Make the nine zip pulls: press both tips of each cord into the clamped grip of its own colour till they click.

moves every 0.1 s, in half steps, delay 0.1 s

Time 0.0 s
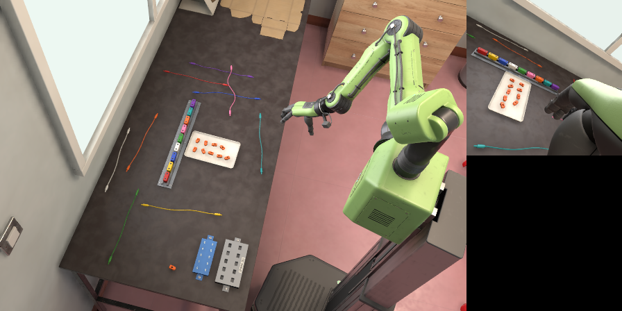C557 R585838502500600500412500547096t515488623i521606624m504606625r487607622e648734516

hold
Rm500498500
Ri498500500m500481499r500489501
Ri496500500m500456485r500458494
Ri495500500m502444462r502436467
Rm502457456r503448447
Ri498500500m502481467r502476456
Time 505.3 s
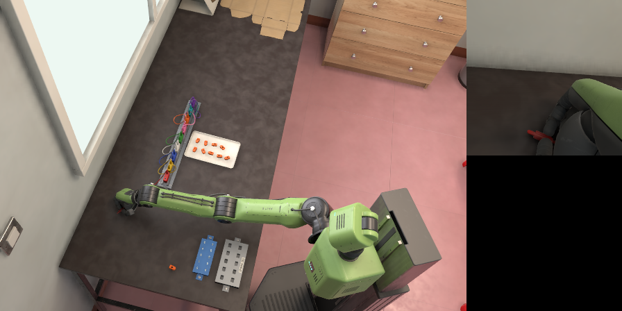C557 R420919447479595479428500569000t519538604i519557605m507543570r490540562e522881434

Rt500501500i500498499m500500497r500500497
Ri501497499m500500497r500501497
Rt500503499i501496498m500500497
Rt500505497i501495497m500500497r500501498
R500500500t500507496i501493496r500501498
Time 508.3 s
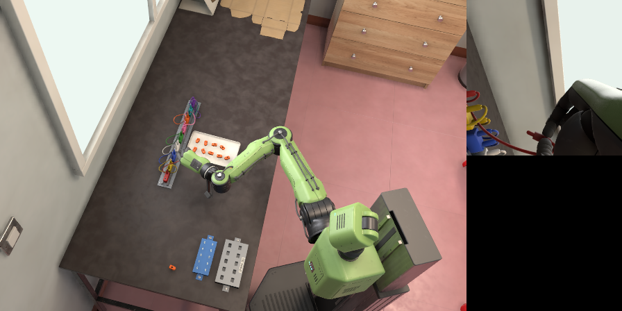C557 R483883494481554582412454510000t518538605i519556607m507545562r490543556e572857497

R488510485527482485500
R476512482522480484500
R468514481520478482500t501511495i503488493
R462516480520476480500t500507497i502492495
R459518476518476478500t500505498i501494496
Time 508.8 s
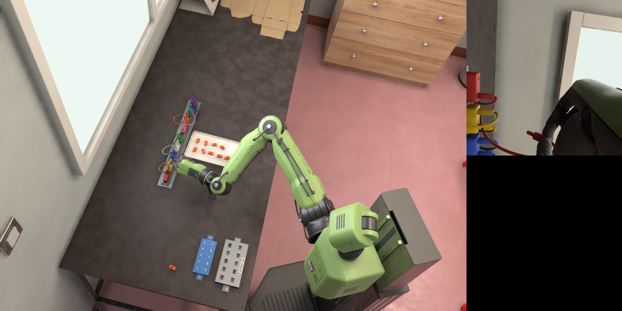C557 R477885490471537588407468483000t518538606i519556607m507545562r490543556e561831492

R455518474516474478500t500507497i501492495
R453518475514474478500t500505498i501494496
R453518475514474478500t501507496i502492495
R457518476512476481500t501508495i502491494
R466522481509484485500t501510495i502490494
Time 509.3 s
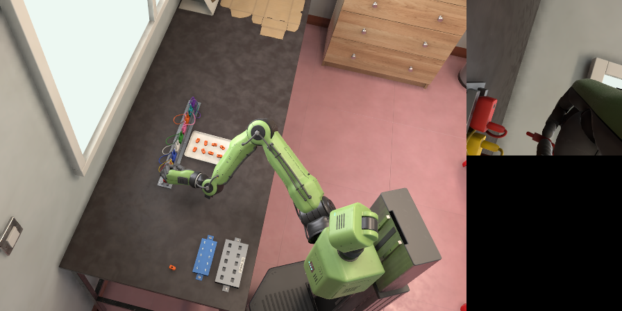C557 R464890484458531585410491458000t518538606i519556607m507545562r490543556e550822482

R476530486505490489500t501509496
R487534491503496494500t500505498i501494496
R496532496502502498500
R502520500
R502506500
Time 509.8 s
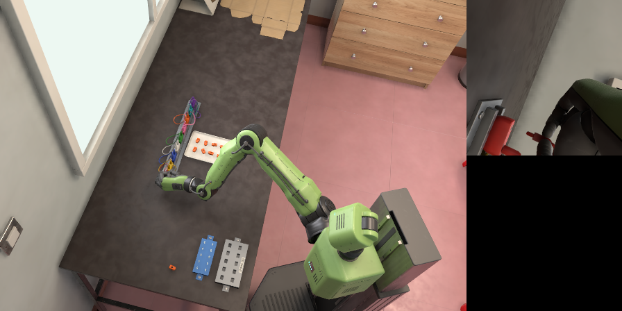C557 R460898481455531584412499453000t518538606i519556607m507545562r490543556e540821473

hold
hold
R502504500t501507497i502493495
R504510500t501508496i502491494
R502514500
R500514500t501509496i502490494
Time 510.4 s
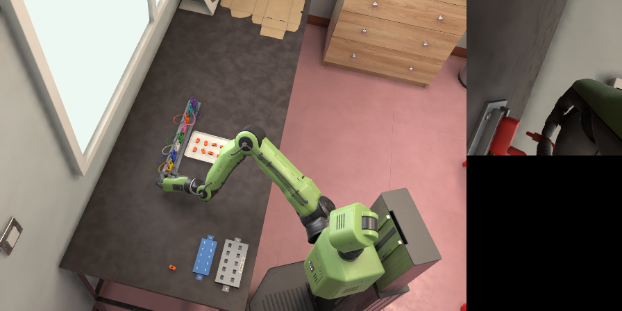C557 R460899481456531584411499454000t518538606i519556607m507545562r490543556e539821472

R500514500500500500500i502490494
R500510500
R502508500500500500500
R502506500
R500504500
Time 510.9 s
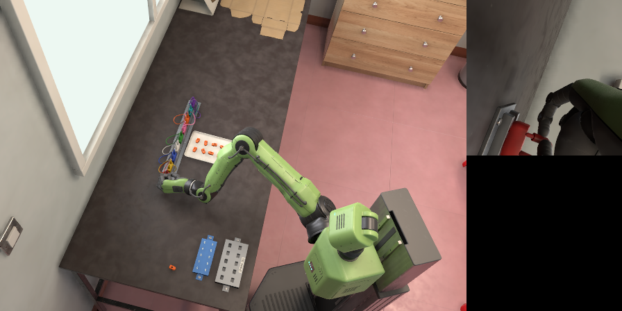C557 R460902481456531584411500454000t517537607i524554607m507545562r490543556e537823470

Rt503510494
hold
hold
Rt504514492i498488491
R500500500t504515491i498487491
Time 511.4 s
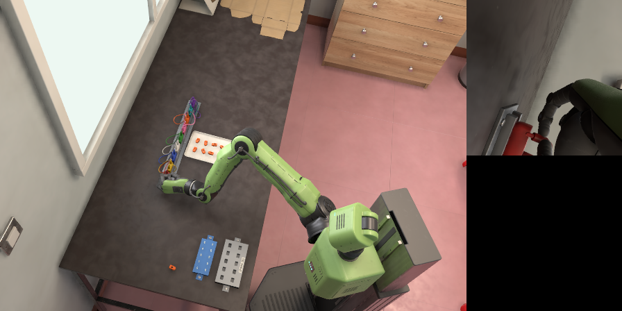C557 R460903481456531584411500454000t517538606i524554607m507545562r490543556e536823470

R500502500
R500506502t504518489i503484488
R500508502500500500500t503514492i503487491
R500508502
R502510502500502500500t503517489i504485489
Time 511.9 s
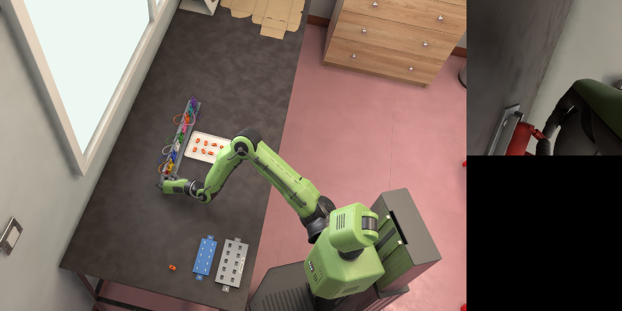C557 R460904482457531585411500454000t519538606i519555608m507545562r490543556e536823469

R502512502t503520487i504482487
R502514500t503523484i505480484
R504514500t504525482i506478481
Rt505527479i507476478
R502516500t505528478i507475477
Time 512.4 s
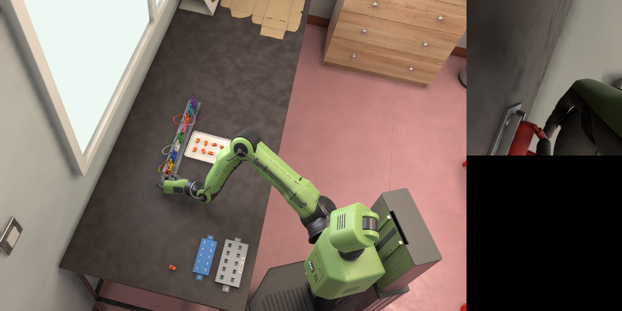C557 R461904482457530585411499455000t519538606i519555608m507545562r490543556e535824469

R500516498
hold
hold
hold
R498518496
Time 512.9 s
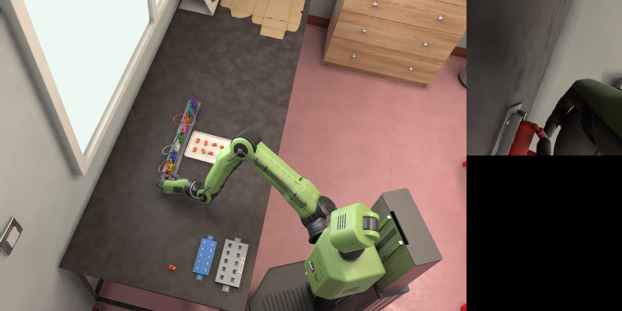C557 R461904482457531585411499455000t519539606i519556608m507545562r490543556e535824469

R495520492500498496500
R495520492
hold
R496512502
hold
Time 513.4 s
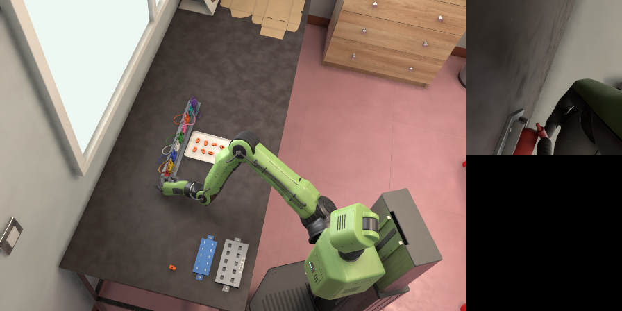C557 R460906480456532584411500454000t518539606i519556608m507545562r490543556e534824467

R501510506
hold
Rt505526480i507474477
R498510504
hold
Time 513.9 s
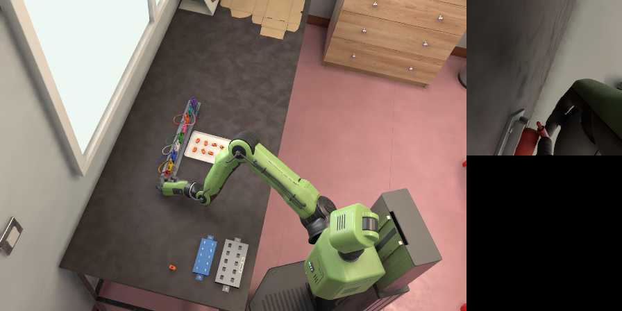C557 R460906481456531584411500454000t518540605i519557607m507545562r490543556e534824467

hold
R499506508
R499502510500502500500
R499502510
hold
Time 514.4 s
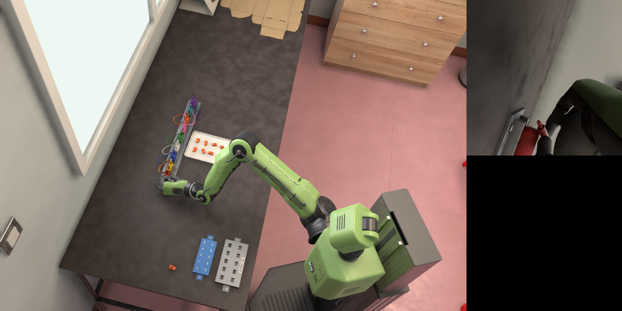C557 R460905481457532584411499455000t519540605i519557607m507545562r490543556e535824468

hold
R498506502
hold
Rt502524482i506474479
Rt502520486i506477482m500500499r500501499
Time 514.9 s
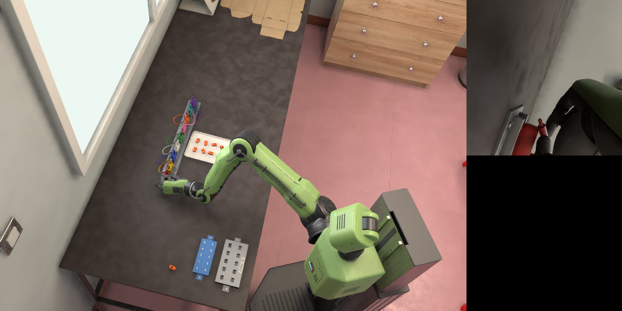C557 R460905482457532585411499455000t520541605i519557607m507545562r490543556e535824468

Rt501516490i505480486m500501498
Rt500512493i504483489r500501498
Rt499508496i503487493m500501498r500501498
Rt499504498i502491495
Rt498501500i501494498r500501500
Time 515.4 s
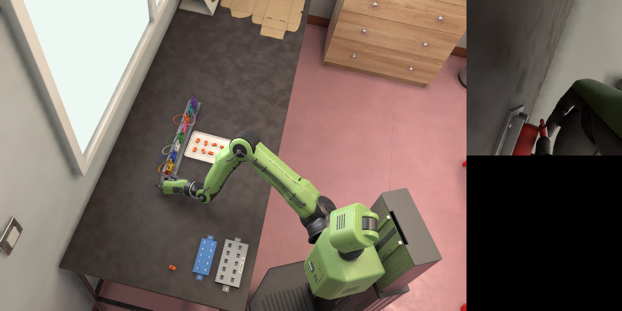C557 R460905482457532585411499455000t520539606i519556607m507546560r490544554e535824468

Rt499500500i501496498m500499502r500500501
Rt499501500m500499504r500499503
Ri500498499m500498505r500498504
Rt500501499m500499505r500498504
Ri500499500m500499505r500499504
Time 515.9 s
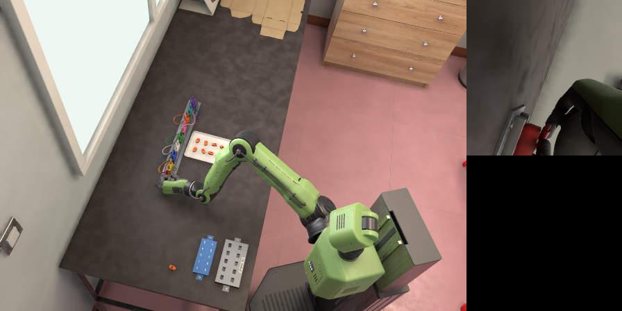C557 R460906482457531585411499455000t518537607i519555607m507545563r490543556e535824468

R502496496t500500499m500499504r500499504
R503488494500498500500i500499500m500500504
R502482496r500499503
R500482498m500500502
R500484500m500500502
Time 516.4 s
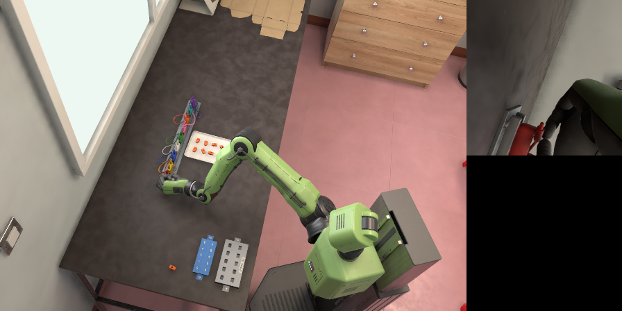C557 R460904481457532584411499454000t518537606i519555607m507544570r490541562e536823470

R500486500t499501501i500498501m500500504r500500504
R500492500t499504501i500496501
hold
R500500500t500504500
Rt500501499i500498499r500500499
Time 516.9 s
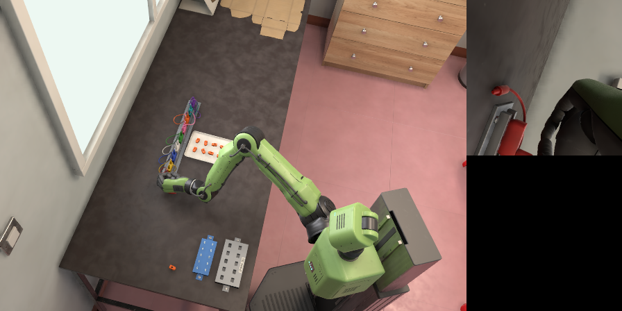C557 R460901481456532584411499454000t517540607i519553609m507544574r490541566e538822471

Rt501502498i501496497m500500498r500500497
Rt501502498m500500497
Rm500500497r500500497
Rm500500497r500500497
Ri500497499
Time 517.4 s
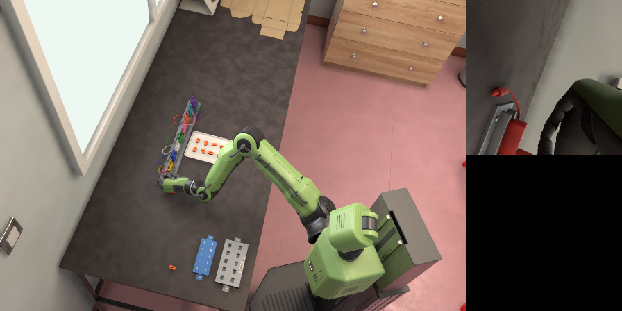C557 R461901481456531584411499454000t518540606i519551608m507544571r490541563e538822471

Rm500500498
hold
Rr500501499
Ri500498499
Rt500502499
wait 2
R500502498502500500500
R500504500i500499499
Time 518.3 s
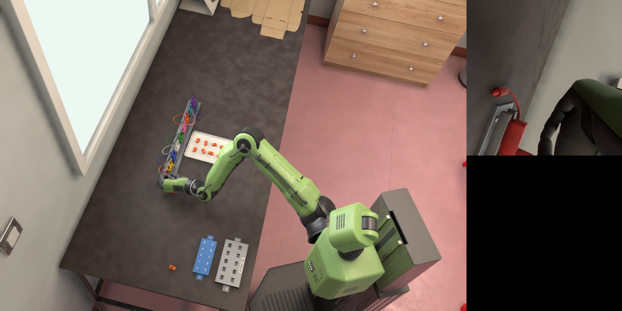C557 R461901481456531584411499454000t517540606i519551608m507544569r490542560e538822471

R502506500i501499499
R502506500
R502508500
R502508502
R502506500500500500500
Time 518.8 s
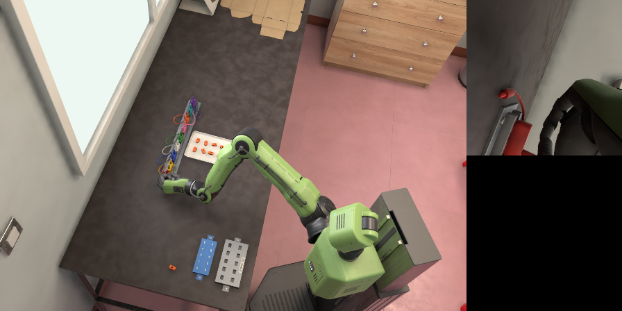C557 R461903481457531585411500454000t517540606i520552608m507544569r490542560e537823470

R502504500
R500502500500500500500
hold
hold
hold
R509492487500498500500t500500499i500500499r500500501
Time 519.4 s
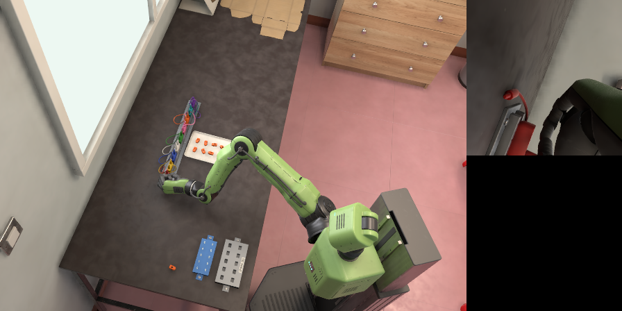C557 R461904482457531585411500455000t517540606i520552608m507544569r490542560e536823470

R515480474500496500500t500496500i499505500m499500502r500499503
R515466472500496500500t500490500i499512500m499500505r500499505
R516460476498496500500t500489502i498513500m500500506r500499505
R518462482492498503500t500492501i498509500m500500504
R519470488488500503500t500497500
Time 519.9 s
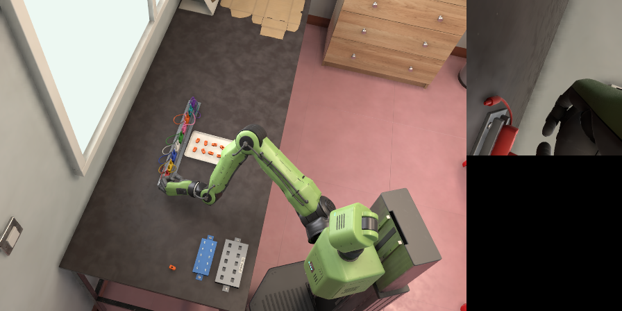C557 R464898476454531583412500452005t517532606i519562608m506544573r490541565e541820473

R513484493492500503500i499500500
R504494498
hold
hold
B499500500
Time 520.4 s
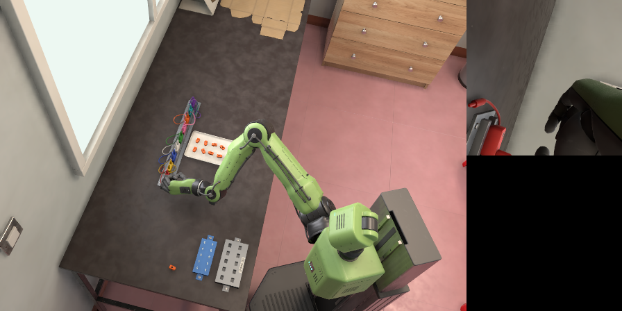C557 R467894474453535581413495452010t517529606i517565608m506544574r490540566e547820479

B492500504
B480500510
B465499518
B453499524
R504496498 B445499527
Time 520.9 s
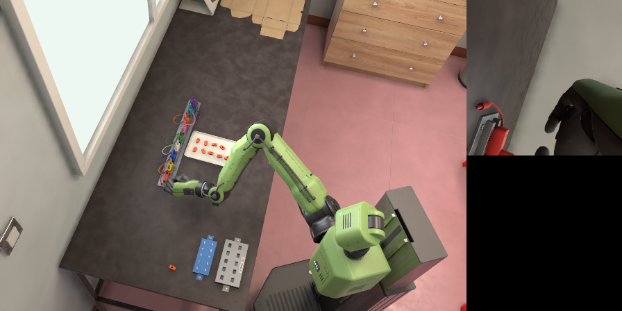C557 R471894472451535580414496449010t517529606i517565608m506544574r490540566e552820478

B441498529
B441498531
B445498528
B452499522
B463499517
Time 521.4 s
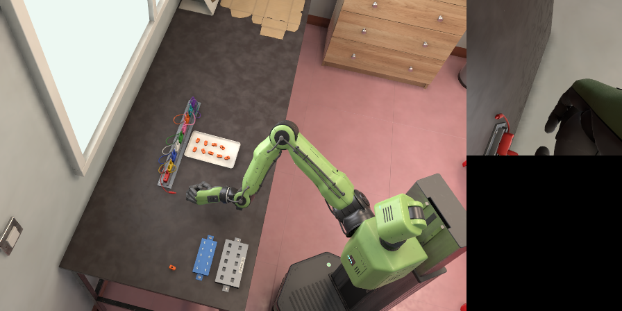C557 R492893463442535574420495440010t517529606i517565608m506544574r490540566e570820478

R498502500 B476500512
B490500505
hold
hold
hold
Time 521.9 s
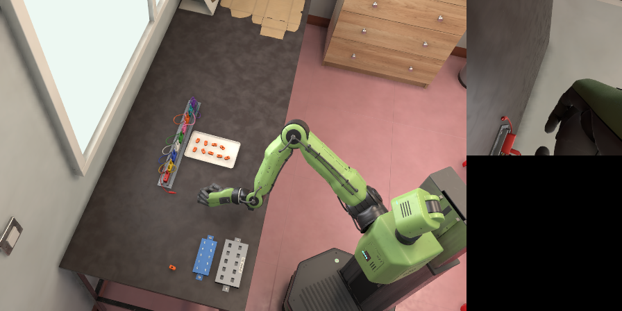C557 R500894462440535572422495437010t517529606i517565608m506544574r490540566e578820479

hold
R507496511500504502500t500504500i500496500
R514494523499510506500t500505500i500495500
R523490532497516510500
R528486539497520512500i501495500
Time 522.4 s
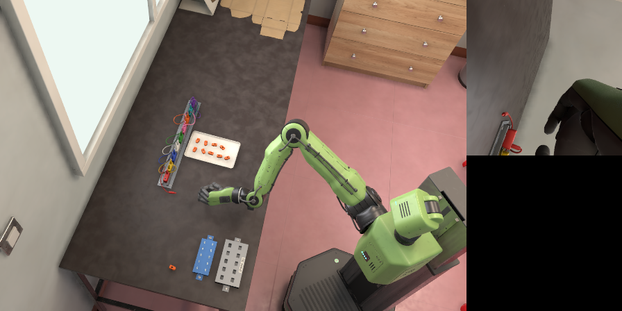C557 R501893464442534574420494440006t517532606i518562608m506544574r490540566e579821482

R535482549495524513500i501495500
R538480554495530513500t500501500i501495500
R540480558493532513500t500502500i500495500
R534478559491532511500t500503500i500495500
R524482556487532507500t500503500i500495500
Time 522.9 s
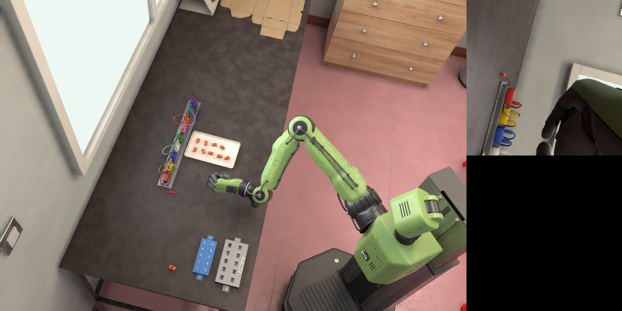C557 R511888477457532584410481461000t517535606i519555608m506544574r490540566e589831494

R509488549484528504500t500503500
R488496535480520500500t500503500
R468504521479512496500t500504500i500499499
R449512509477508492500t500505500
R436516501477506490500t501503498i501497498
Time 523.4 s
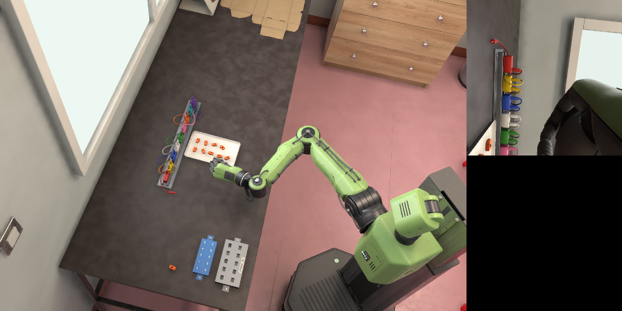C557 R512887488476546585404476486000t517539607i519551609m506543574r490540566e601865502

R423520492475502491500m500500497r500500497
R414524487475500489500
R412528481474500485500t500502499i500498498m500500497r500500497
R411532475474498485500t500502499m500500497r500500497
R415534471476496484500m500500497
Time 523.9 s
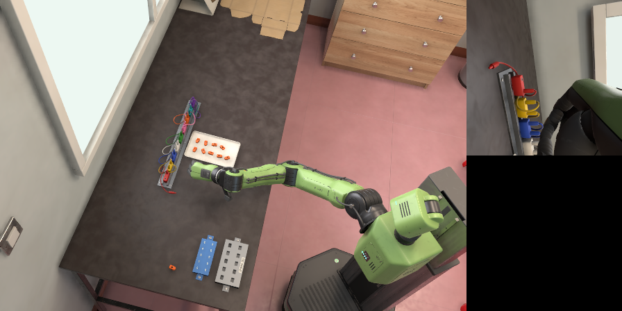C557 R491894485486568572401486494000t518540606i520551608m506544571r490540563e585891477

R422536470476496484500r500501498
R435534471479496488500
R445532474483496490500
R460532480487496491500
R474532485489498495500
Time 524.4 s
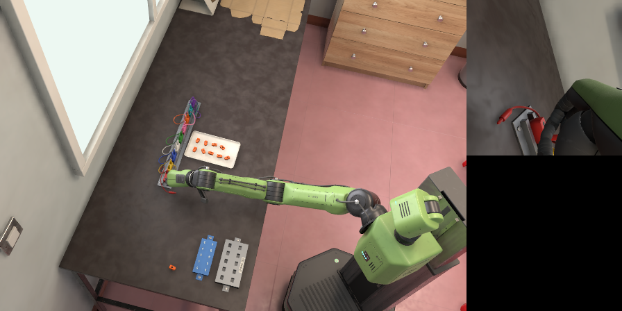C557 R472904476494583555400498492000t517540606i519551607m506544569r490541561e568885455

R487534493
R496532500t500501499
R500522502
Ri500499499
hold
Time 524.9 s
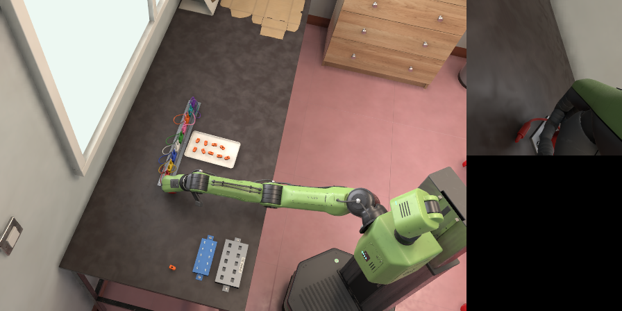C557 R468912474495586551400500491000t517539606i519551607m506544569r490541561e566883452

hold
R500510500
R500520500
R500520500
R498514500498500500500
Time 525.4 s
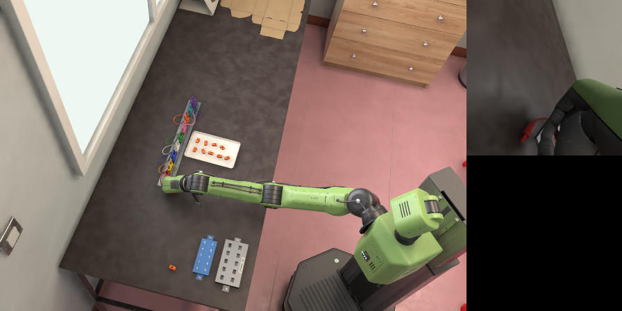C557 R468914474495586551400500491000t517539606i519551607m506544569r490541561e566884452

R500510496
R499506492498500500500
R499504490498500498500
R499500488t502513493i503488492
R498500484496500500500t504523484i505479483m500500499r500500499
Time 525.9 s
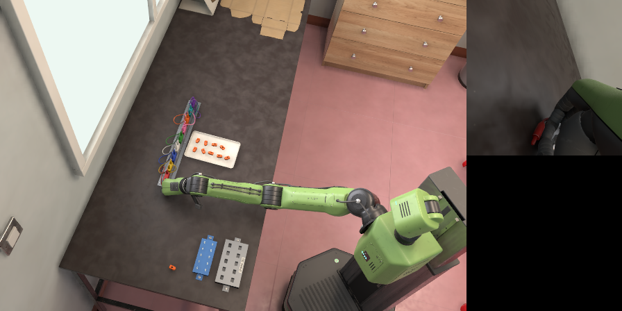C557 R468917472496587550400500491000t517539606i519551607m506544569r490541561e566884451

R498500482496500500500t506528477i507475476m500500497r500501498
R498498478496500500500i507475477r500501497
R498500476494500499500i507475476m500500497
R498500476m500501498r500501497
R498500476496500500500i507474475m500501498
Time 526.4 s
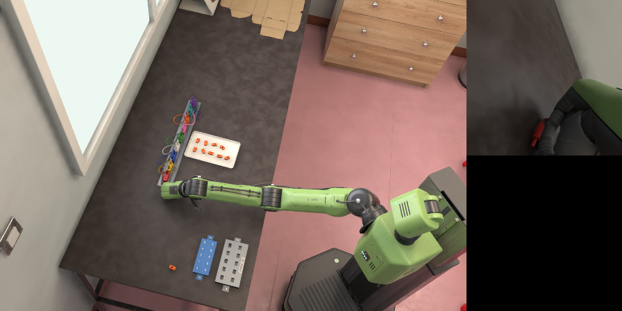C557 R467917467496588547400500491000t517542606i519551607m506544566r490542558e565884448

R498500476494500501500m500501498
R498498478i507474476
R499486488t504519485i505482484m500500502r500499502
R500470500t502504495i501499495m500498504r500499505
R498454504t500490500i498512500m500500507r500497509
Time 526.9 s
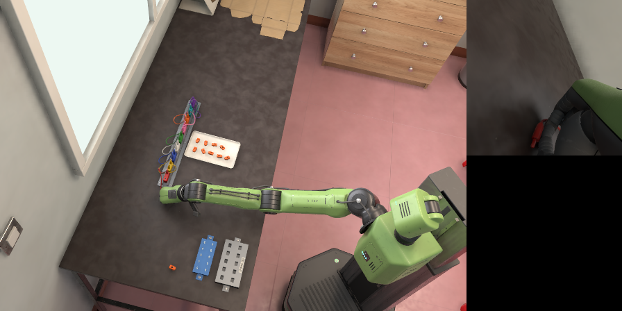C557 R467916462496590544400500491000t517542606i519550607m506545563r490543556e565884446

R500448502t500488501i498514501m500499505r500498508
R500466500
Rm500500502
R500500500m500500504
hold
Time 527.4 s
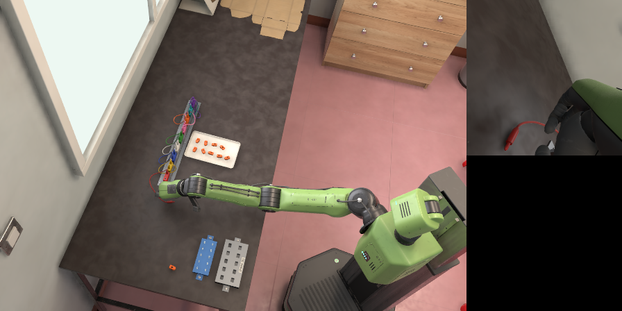C557 R467907462496590544400500491009t517530607i518564608m506543570r490540566e563880446

R502496500
R500482500502498498500
R496464502502496498500
R496446502502496498500
R496438502502494498500
